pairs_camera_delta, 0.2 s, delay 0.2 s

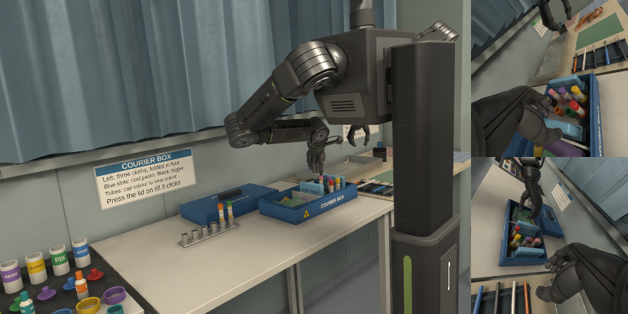R 522 -56 1457, 10 98 18, -99 9 7, 32, tips 13 17 105, 18 62 105, 4 62 105, -11 62 102, -23 63 92. L 324 55 1321, 11 98 19, -14 21 -97, 29, tips 13 -19 105, 17 -60 106, 3 -60 105, -11 -61 102, -23 -62 92. Base. Camera 473, -10 -98 -19

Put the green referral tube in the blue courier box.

R: position x=+0 y=+0 z=+0 grip=+1 thumb thumb_x=+0 thumb_y=+0 thumb_z=+0 index index_x=+0 index_y=+0 index_z=+0 middle middle_x=+0 middle_y=+0 middle_z=+0 ring ring_x=+0 ring_y=+0 ring_z=+0 little little_x=+0 little_y=+0 little_z=+0 | L: position x=-87 y=+5 z=-26 rotation rx=-0.8 ry=-5.2 rz=-1.0 grip=+4 thumb thumb_x=+0 thumb_y=+2 thumb_z=+0 index index_x=+0 index_y=-1 index_z=+0 middle middle_x=+0 middle_y=-2 middle_z=+0 ring ring_x=+0 ring_y=-1 ring_z=+0 little little_x=+0 little_y=-1 little_z=+0 | base forward=+0 left=+0 turn_left=+0.0
